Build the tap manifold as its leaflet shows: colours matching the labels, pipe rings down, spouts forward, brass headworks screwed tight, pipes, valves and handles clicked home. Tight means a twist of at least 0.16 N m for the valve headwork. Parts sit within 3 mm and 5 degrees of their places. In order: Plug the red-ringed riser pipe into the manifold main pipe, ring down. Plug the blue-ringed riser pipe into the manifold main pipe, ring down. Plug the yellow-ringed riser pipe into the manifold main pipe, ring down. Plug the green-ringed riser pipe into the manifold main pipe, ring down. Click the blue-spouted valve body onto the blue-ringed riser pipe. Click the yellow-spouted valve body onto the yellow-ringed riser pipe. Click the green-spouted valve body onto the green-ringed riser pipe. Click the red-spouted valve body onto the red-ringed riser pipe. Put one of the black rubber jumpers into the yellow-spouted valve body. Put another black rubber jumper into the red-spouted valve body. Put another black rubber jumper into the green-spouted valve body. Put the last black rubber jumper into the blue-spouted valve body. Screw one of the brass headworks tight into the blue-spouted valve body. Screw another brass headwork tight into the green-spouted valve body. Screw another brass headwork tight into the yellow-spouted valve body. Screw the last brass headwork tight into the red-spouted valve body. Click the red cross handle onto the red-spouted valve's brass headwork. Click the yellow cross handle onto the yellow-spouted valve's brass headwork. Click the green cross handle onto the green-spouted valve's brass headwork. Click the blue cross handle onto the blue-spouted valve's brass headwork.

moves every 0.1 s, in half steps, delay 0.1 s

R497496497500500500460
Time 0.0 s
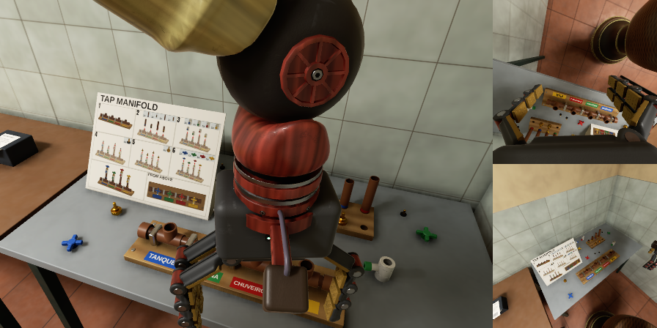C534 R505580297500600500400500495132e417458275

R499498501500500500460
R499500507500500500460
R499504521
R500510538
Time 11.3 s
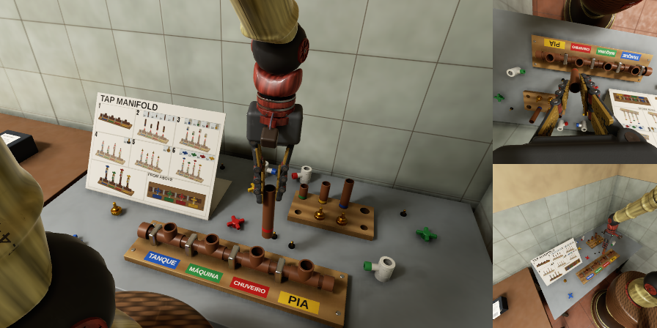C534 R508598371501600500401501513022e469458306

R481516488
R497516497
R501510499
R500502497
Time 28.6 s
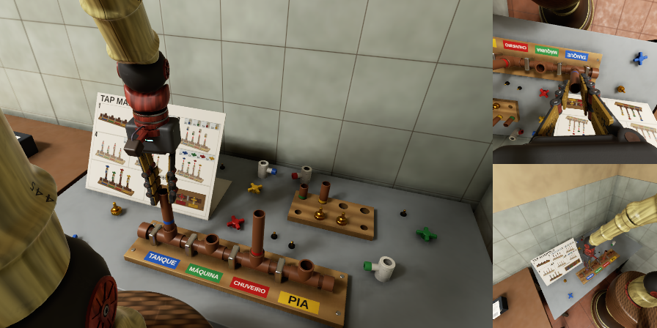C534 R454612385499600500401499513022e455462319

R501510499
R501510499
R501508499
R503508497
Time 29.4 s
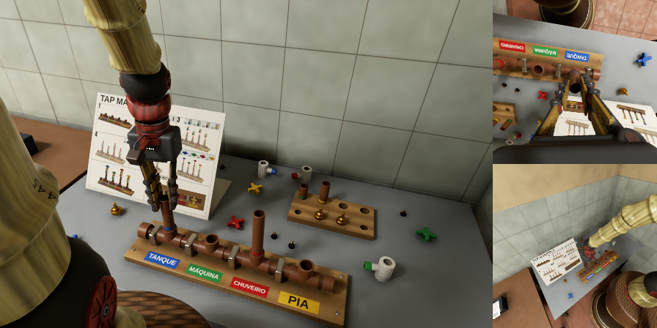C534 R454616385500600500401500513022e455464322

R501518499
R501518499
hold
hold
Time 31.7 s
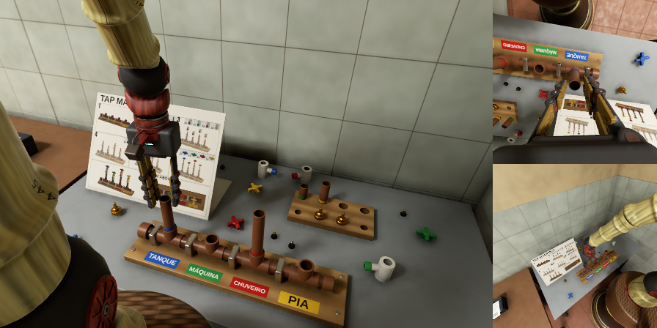C534 R454611385500600500401500513036e455462317

R542444514
R568460527
R588484537
R598504541
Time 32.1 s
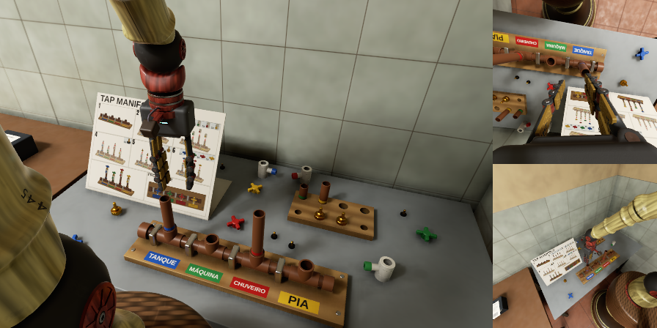C534 R466603390499600500401499513043e459460316

R601512541
R602516540
R602518540
R601520538
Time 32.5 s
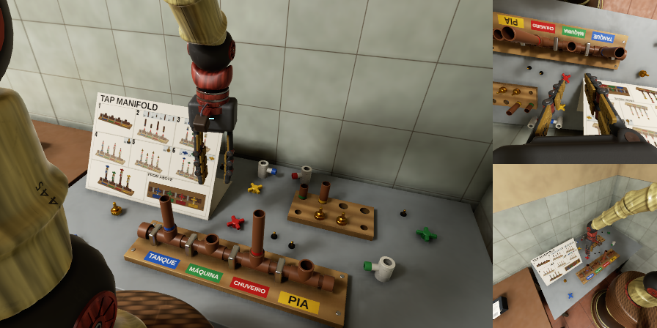C534 R487607399498600499401499513043e468465327

R599520540
R601520541
R601520541
R599520540
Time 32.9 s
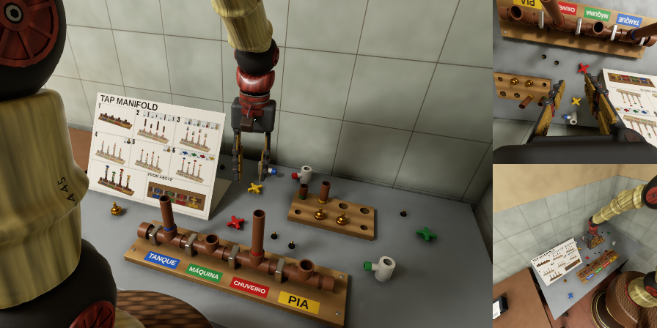C534 R508611408499600499401499513043e478471337

R599520540
R599520540
R598520541
R597520540
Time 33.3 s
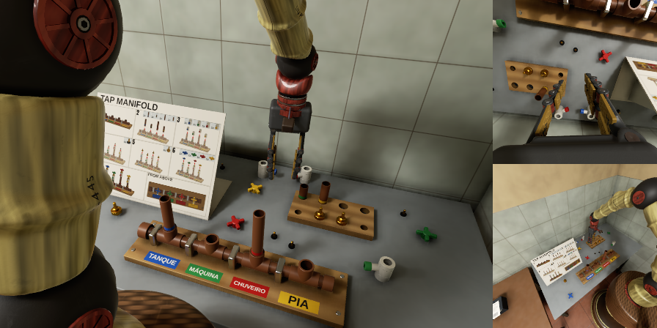C534 R528616416499600499401499513043e490480345

R597520540
R594522537503498497500
R589522536
R578522531
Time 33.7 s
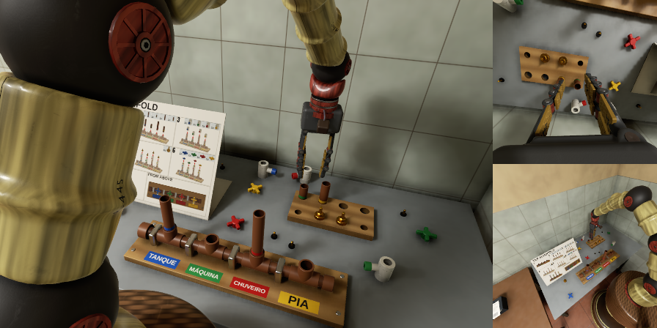C534 R548621424499600499401499512043e501491353

R561522526
R536524514
R514522505
R500516500
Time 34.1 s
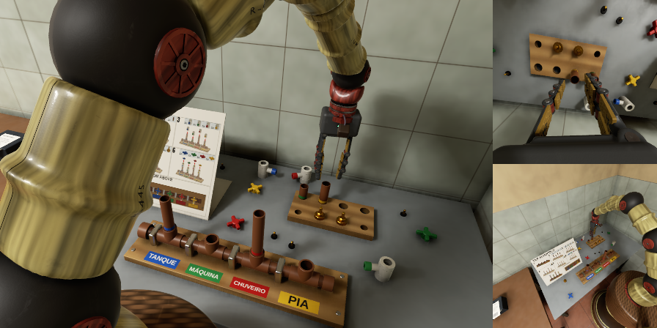C534 R557626428499600500401499512043e507498357

R499508499
hold
hold
hold
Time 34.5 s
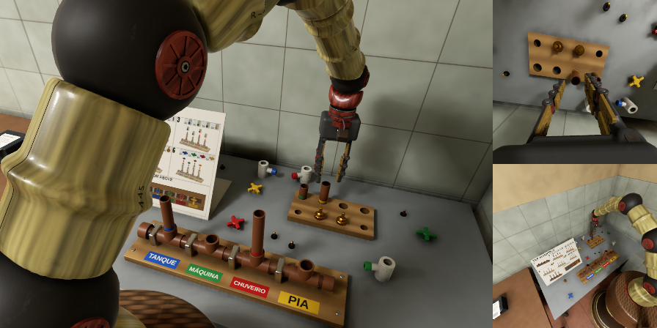C534 R557628428500600500401500512043e507499357

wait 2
R494496497
R493496496
R494494497
hold
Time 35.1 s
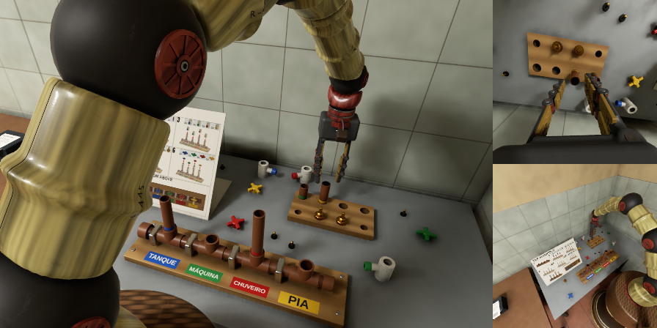C534 R557628428500600500401500512043e507499357

hold
hold
R499506499
R499518499500500500492
R499534499
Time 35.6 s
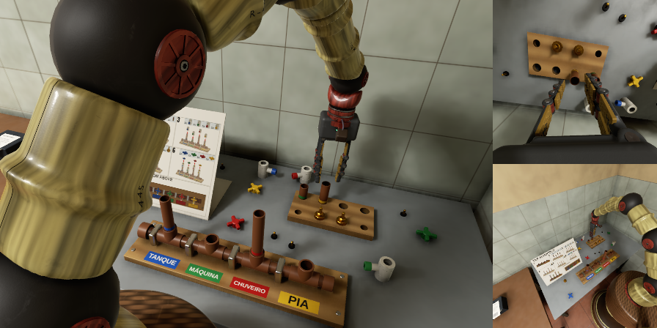C534 R557629428500600500401500512043e507500357

R500542500
R499536499
R499520499
R497506497
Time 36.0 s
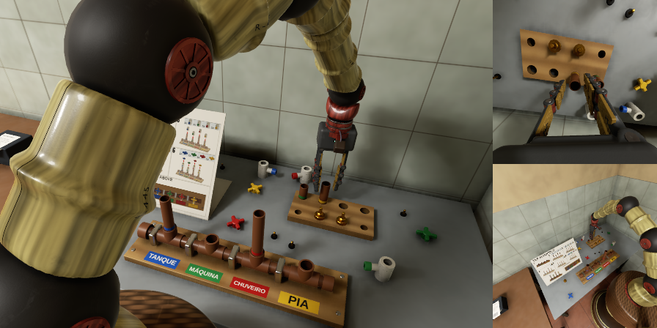C534 R557637429500600500401500512035e509504360

hold
hold
R499496499500500500464
hold
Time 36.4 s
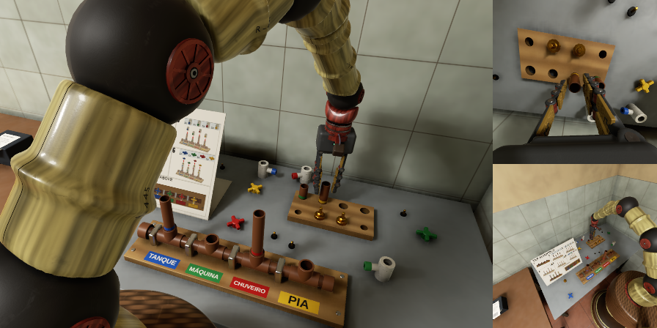C534 R557638429500600500401500512035e509504360

hold
hold
hold
hold
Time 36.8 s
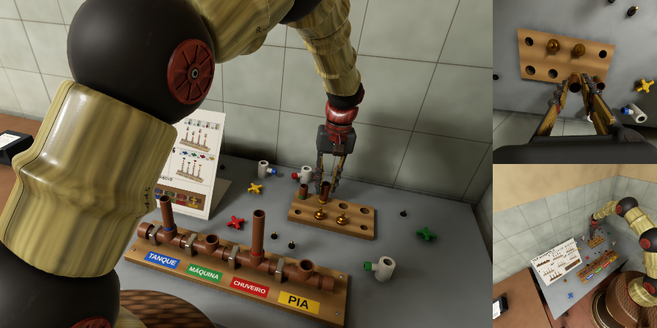C534 R557638429500600500401500512023e509505360

hold
hold
hold
hold
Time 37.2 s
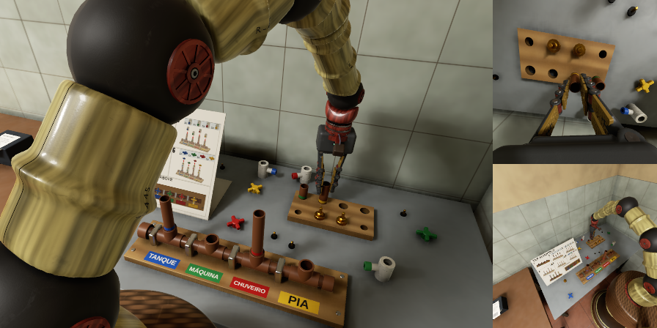C534 R557638429500600500401500512022e509505360

hold
hold
R499490499
R499482499
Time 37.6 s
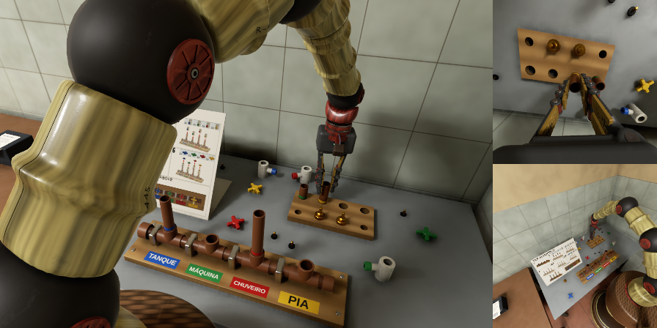C534 R557637429500600500401500512022e509504360

R497464497
R497448492
R490432475
R482428451
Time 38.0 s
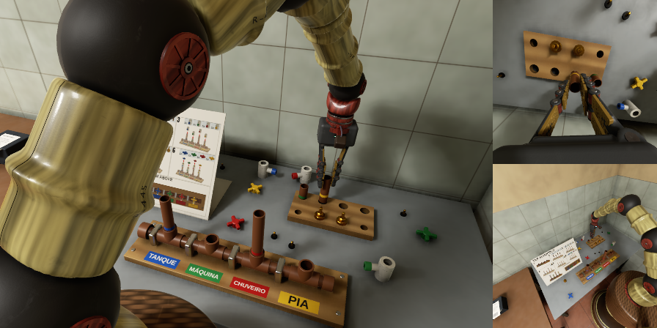C534 R556628427500600500401500512022e507498356

R471440425
R466454407
R462466394
R461470391
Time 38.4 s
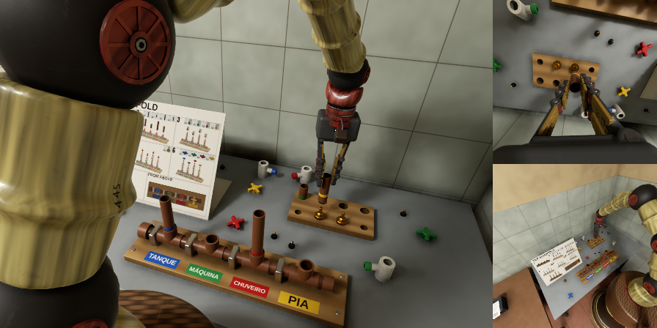C534 R550618409500600501401500512022e500483343

R460474390
R460476390
R459476391
R460478390
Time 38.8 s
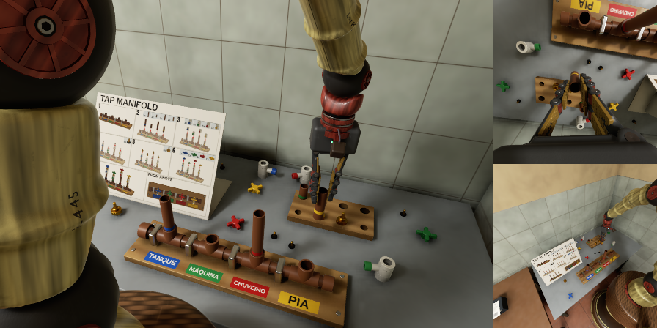C534 R542614387500600501401500512022e493472328

R463478393
R462482397
R466488409
R471494425
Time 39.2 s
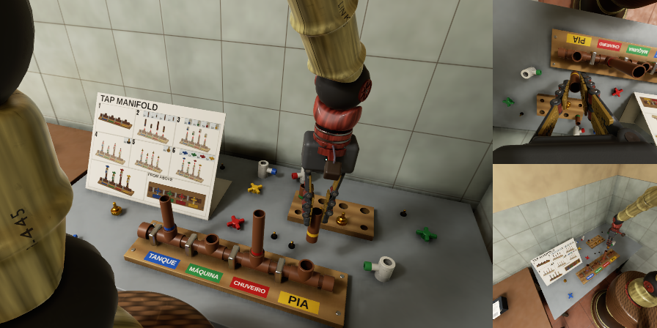C534 R535611367500600501401500512022e485465315

R482506451e495490487
R492516476
R498518493
R499512499
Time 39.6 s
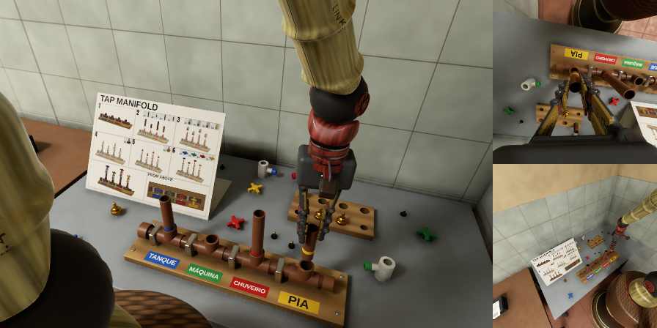C534 R533614360500600500401500512022e485464314

R497500497
hold
hold
hold
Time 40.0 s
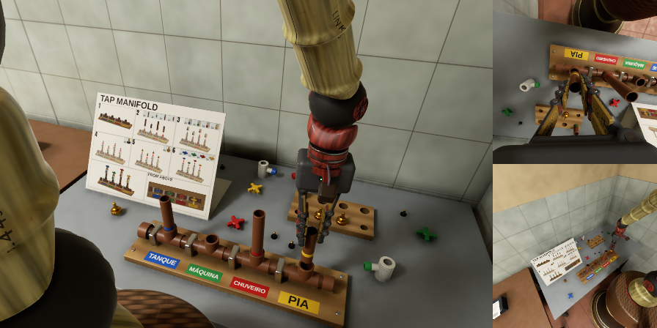C534 R532614360500600500401500512022e485464313

hold
hold
R499498499
R499498499
hold
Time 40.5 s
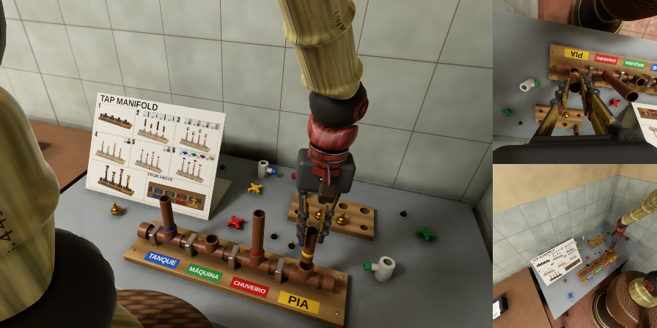C534 R533614360500600500401500512022e485464314

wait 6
R498498496
R500502494
R498506493
R498508493
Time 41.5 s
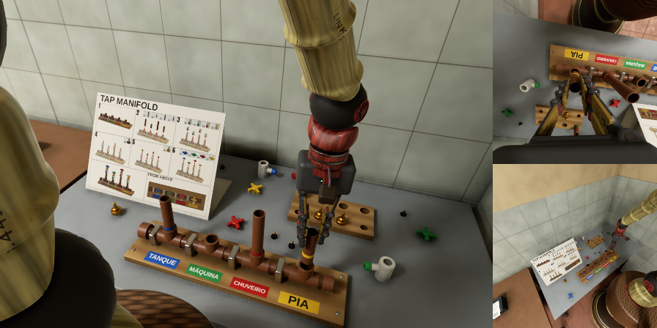C534 R533615360500600500401500512022e486465314

R498506493
R498506496
R497508497
R497508497
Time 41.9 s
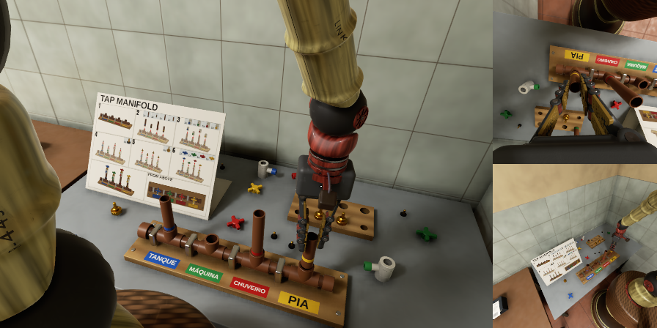C534 R533618359500600500401500512022e487466315

R499508499
R499508499
R499510499
R497508497
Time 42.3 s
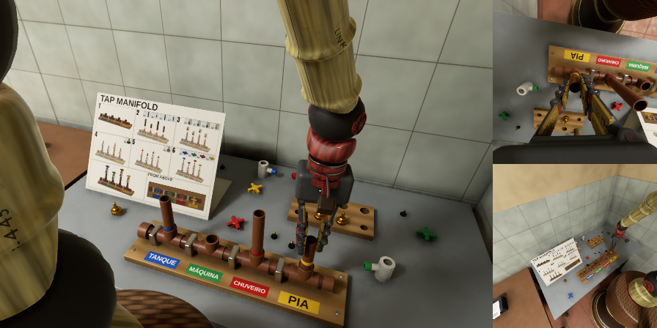C534 R533620359500600500401500512022e488467316

R497508497
R497508497
R499510499
R499508499
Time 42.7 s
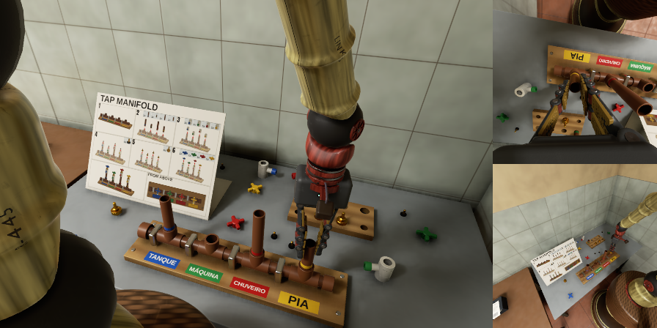C534 R533623359500600500401500512022e490468317

R499508499
R499514499
R499518499
R499520499
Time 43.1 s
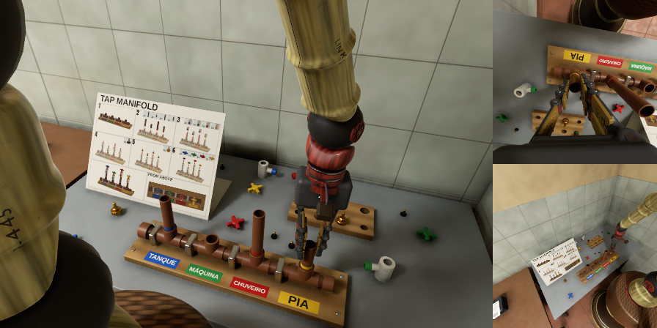C534 R533623359499600500401499512022e490468318

hold
hold
R499506499
R499496499
